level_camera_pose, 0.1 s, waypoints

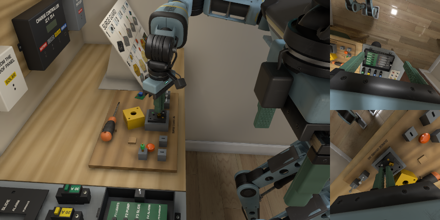R -7 504 651, 0 100 0, -54 0 -84, 7. L 143 227 209, 0 100 0, -1 0 -100, 110. Base. Camera 578, 1 62 79, 100 -2 0
R498626413500600500446500416007 L536557302500600500499500400110 B500500500

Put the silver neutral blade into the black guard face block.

R498627413499600500446500416000 B499500500
